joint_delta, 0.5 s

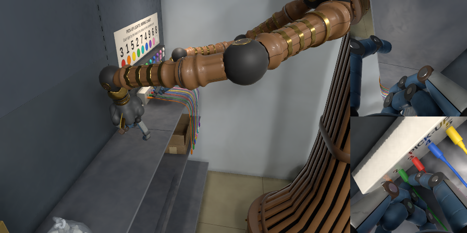R joints 33 52 -79 82 27 -70 -134, 885 -130 1029, 56 1 -83, -83 -3 -56, 0, tips 0 28 137, 11 2 178, 0 -24 93, -10 2 178. L joints 51 80 -98 66 108 -73 -111, 794 375 1104, 0 -40 -92, 52 78 -34, 0, tips 0 -30 135, 55 0 179, 0 25 84, -54 0 179. Torso joints 552. Base. Camera 399 1190 1641, 24 -84 -48, -97 -24 -5

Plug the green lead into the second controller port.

R507495496511493497503500t500507487i489495493m500501511r514497491 L502501500504499501502500t500496492i500500500m500499505r500500500 B500500500
